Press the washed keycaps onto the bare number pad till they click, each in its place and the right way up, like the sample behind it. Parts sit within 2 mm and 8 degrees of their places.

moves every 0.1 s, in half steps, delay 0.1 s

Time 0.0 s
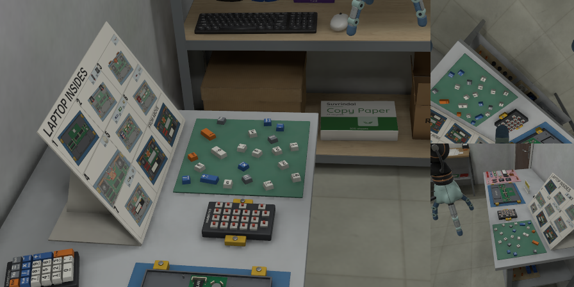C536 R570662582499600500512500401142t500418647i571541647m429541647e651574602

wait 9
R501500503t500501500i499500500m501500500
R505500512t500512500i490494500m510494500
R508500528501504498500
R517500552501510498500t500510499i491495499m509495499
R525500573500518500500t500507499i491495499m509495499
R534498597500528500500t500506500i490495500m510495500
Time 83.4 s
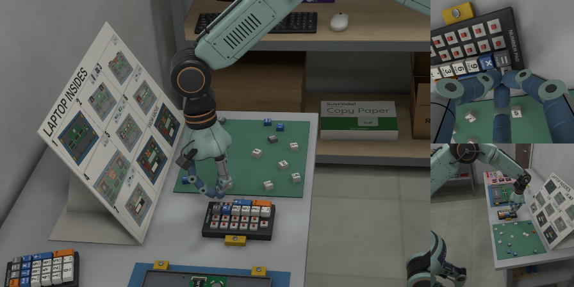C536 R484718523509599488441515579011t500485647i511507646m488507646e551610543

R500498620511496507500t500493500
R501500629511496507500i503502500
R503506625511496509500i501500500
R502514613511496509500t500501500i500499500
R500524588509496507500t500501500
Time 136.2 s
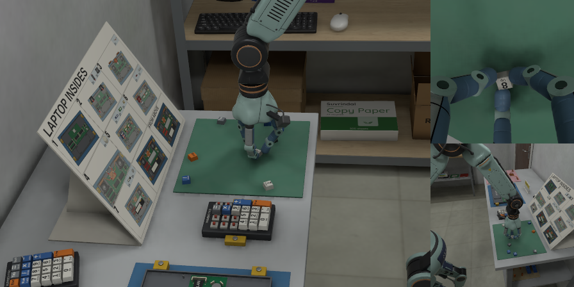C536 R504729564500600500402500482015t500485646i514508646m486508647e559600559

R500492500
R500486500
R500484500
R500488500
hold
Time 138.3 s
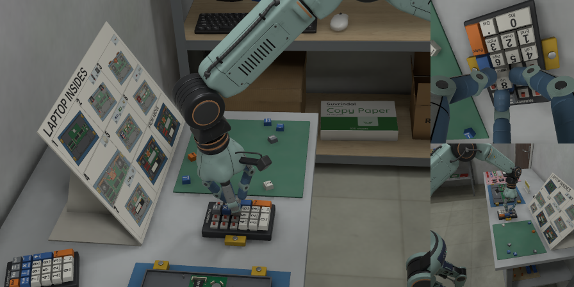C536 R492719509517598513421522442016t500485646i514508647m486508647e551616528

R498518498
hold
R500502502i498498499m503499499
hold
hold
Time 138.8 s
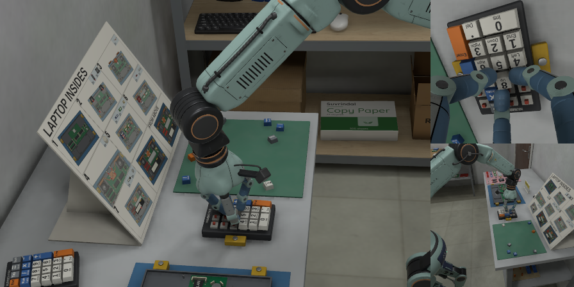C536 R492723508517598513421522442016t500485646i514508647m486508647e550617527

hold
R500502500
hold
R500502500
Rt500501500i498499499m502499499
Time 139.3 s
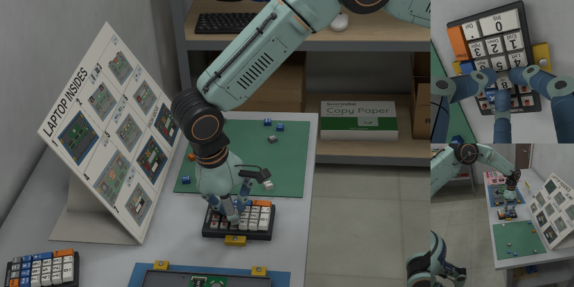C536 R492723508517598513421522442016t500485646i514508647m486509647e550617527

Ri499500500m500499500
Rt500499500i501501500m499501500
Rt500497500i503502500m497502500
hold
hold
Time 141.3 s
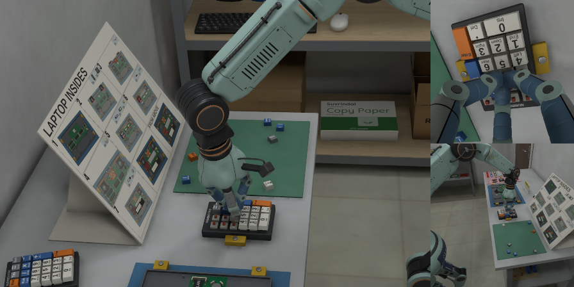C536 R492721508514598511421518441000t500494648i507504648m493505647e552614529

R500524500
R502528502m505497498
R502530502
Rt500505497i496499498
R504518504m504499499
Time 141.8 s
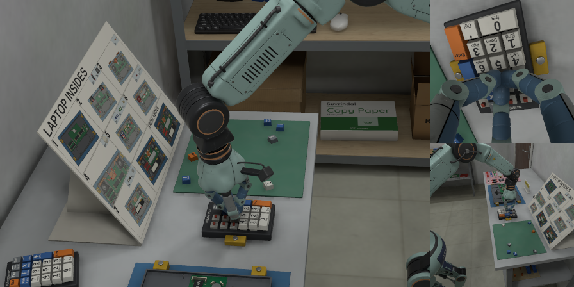C536 R492722508513599510421517441000t500492648i506501646m494502646e551615528

R506498504t500507497i495499499
R509484511500510498500t500505498i496500499m502499499
R514474523500528500500t500497499i502502499m497502499
R519474534500554504500t500489499i509505499m491505499
R521486536499578506500t500487499i511506499m489506499
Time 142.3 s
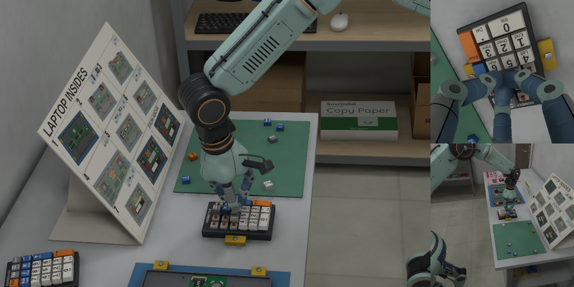C536 R495718512515599507410516460005t500489647i509505646m491505646e554609532

R519496534499590506500m491505501
R517498534499596506500t500495500
R519500532499596506500
R519500532501598506500
R519502532504596504500m499500500
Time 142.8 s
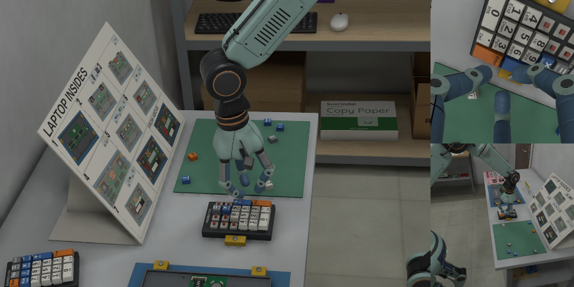C536 R500718521509599495411510545025t500479647i518510646m482510647e559600541

R520502530506594504500
R520504530506596504500
R518504530506596503500
R518504530508596501500
R518508530508596501500
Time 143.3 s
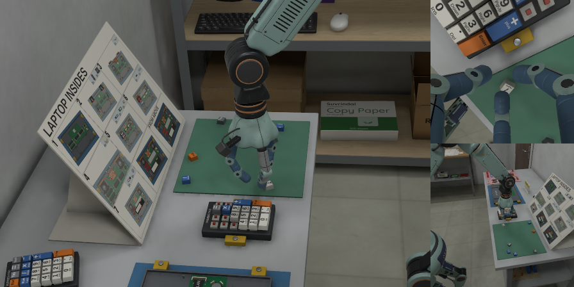C536 R505719529501600496480505598025t500479647i518510646m482510647e564595544

R520514530508592501500
R521524532506584499500
R516530525504562498500
R507530513502530500500
R502522504502508500500
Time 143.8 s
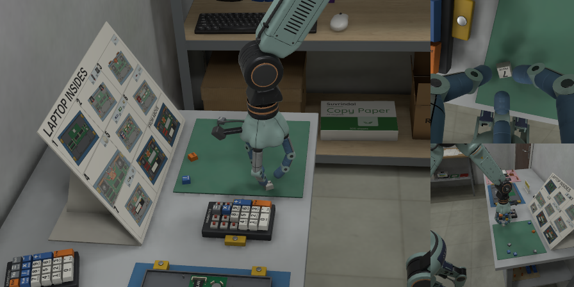C536 R509725536500600499541501591025t500479647i518510646m482510647e563595546

hold
hold
hold
R500508498500500500500
R500518498
R500518500
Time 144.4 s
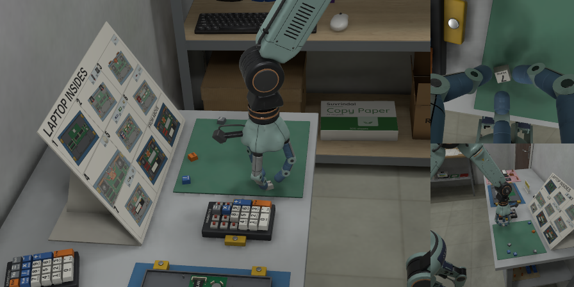C536 R509727536500600500542500591025t500479647i518510646m482510647e561597546

R498510500500502500500
hold
R500502500500500500500
hold
Rt500505500i497498501m505497500
hold
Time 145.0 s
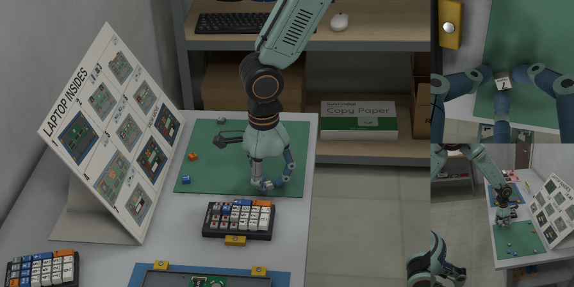C536 R509729536500600500542500591025t500479647i518510646m482510647e561598545

Rt500505500i496498500m505497500
Rt500505500i495497500m505497500
Rt500503500i495497500m503498500
Rt500502499i496498498m504498498
Rt500502498m504498497
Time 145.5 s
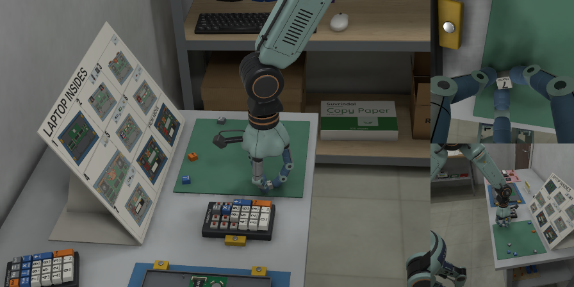C536 R509729536500600500542500591016t500485648i515508648m486508648e561598545

hold
R500498500i497498498
R500494500
R500488500
R500484500
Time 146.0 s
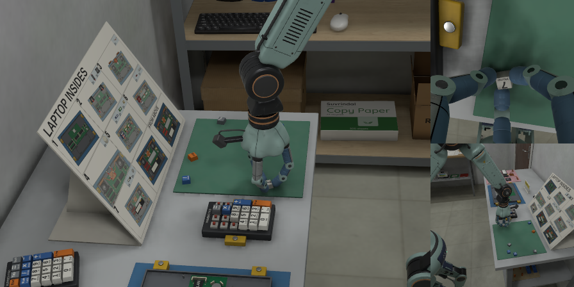C536 R509728536500600500542500591015t500484647i515508647m487507647e561597546

R500484500
hold
hold
hold
R498488498500496500500
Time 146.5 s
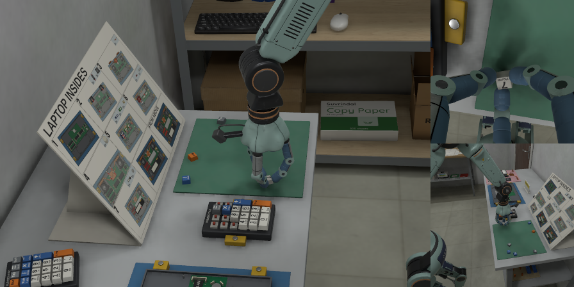C536 R509726536500600500542500591015t500484647i515508647m487507647e562596546

R497474494498486500500
R491468483496456502500
R486468473494428501500m502498499
R481474466492414499500
R479484464492408499500
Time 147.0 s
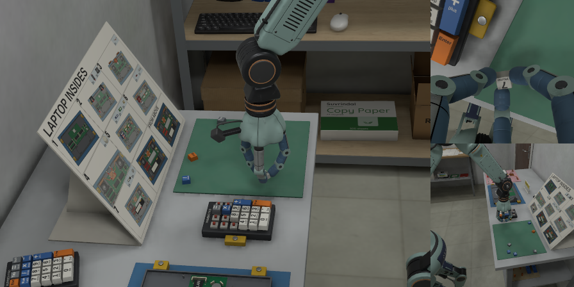C536 R506719531500600497504503600015t500484647i515508647m487507647e565594545

R481490466492408499500
R481492464492408497500
R479494464492406495500
R479498462495406494500i498497499m503499499
R479498464495408494500
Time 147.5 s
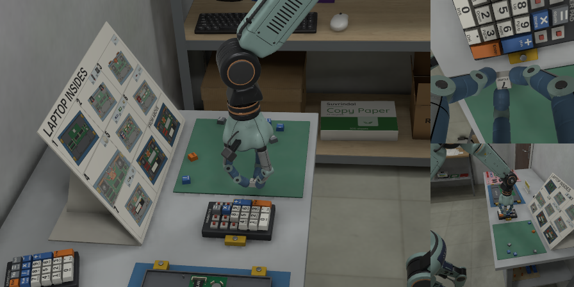C536 R501716522508599493426510567015t500484647i514508647m487507647e560599541

R479498462495410494500
R477500462497406494500
R479502462499406494500
R479504462501406492500
R481506460501410492500
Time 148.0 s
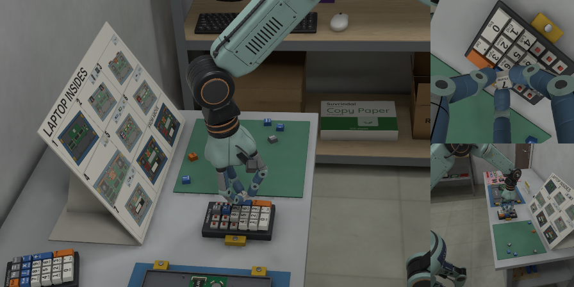C536 R496716512517599502402517487016t500484647i515508647m487507647e554609532

R479516460501416494500
R481524462502432496500
R488526475502460498500
R495524492500486500500
R500516500
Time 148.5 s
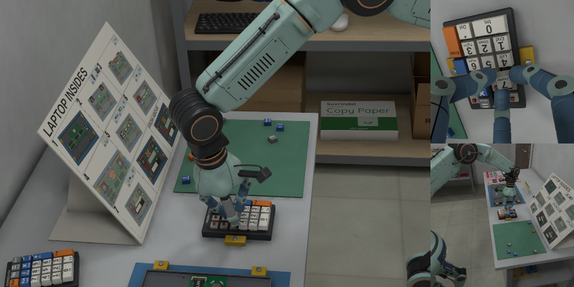C536 R491721503516598515427522435016t500484647i515508647m487507647e550618525

hold
R500502500i496499498m502498499
R500500500500500500500
hold
R500500500
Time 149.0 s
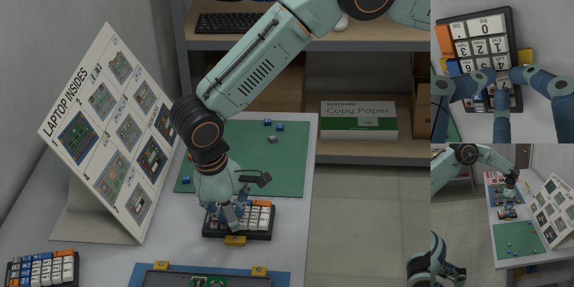C536 R491723503516598514427522435015t500484647i514508647m486507647e550619525

hold
R500502500
R500504500i498497499
hold
Rt500502499i499498499m502499499
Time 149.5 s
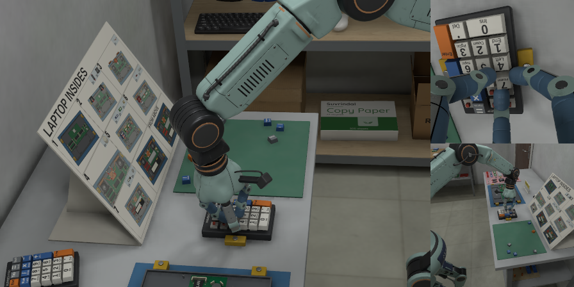C536 R491723503516598514427522435015t500484647i515508647m486507647e550619525

Rt500501500i499500500m501500500
Rt500499500i500501500m499501500
Rt500497500i502502500m497502500
hold
hold
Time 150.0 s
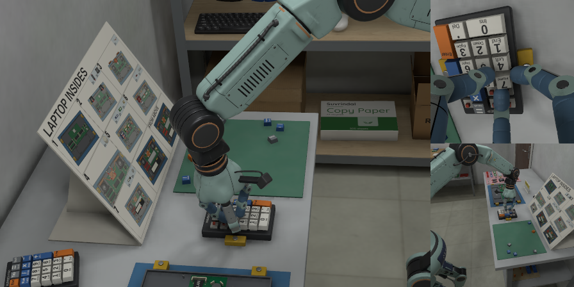C536 R491723503516598514427522435019t500482647i516510647m486507646e550619525

hold
R500492500m497501501
R500482500t500505500i495497500m503499501
R502482502498500504500
R506488503496500506500t500505500m506498500
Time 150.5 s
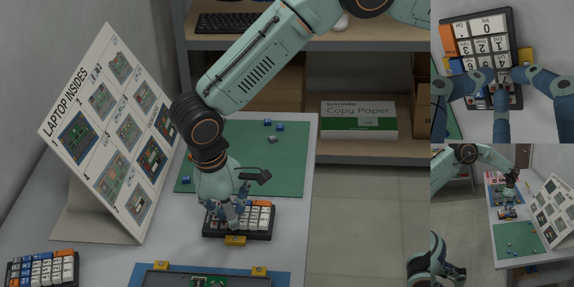C536 R491721503515598514427520435015t500485647i514508647m486507647e551617525

Rt500505500i495497500m506497499
R502498500t500505500i495497500m506497499
Rt500505500i495497500m505497500
Rt500505500i495497500m505497500
Rt500505500i495497500m504498500
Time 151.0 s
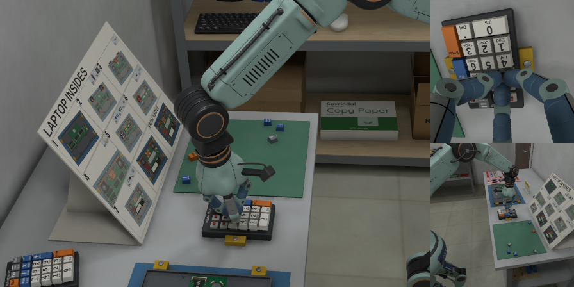C536 R492720504514598512427518435001t500491647i508505647m493504647e552615526

R500506500t500503499i496497498m504498498
R500512500t500504498i495497497m505497497
R498518500t500504498i494497497m506496497
R500522500
R502526500m505497498
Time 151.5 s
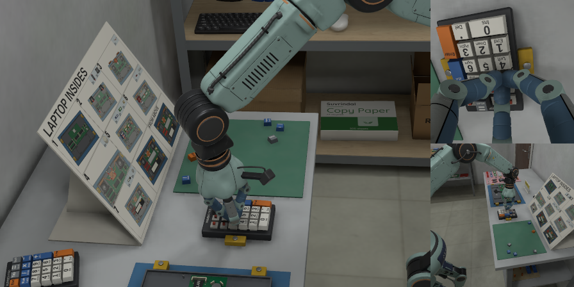C536 R492722503513598512427518434000t500492648i507503647m494502647e551616526

R502528502t500505498i495498498
R502530502i495499498
R504526502
R504508502m505500499
R501490506t500505498i495500499m504501499
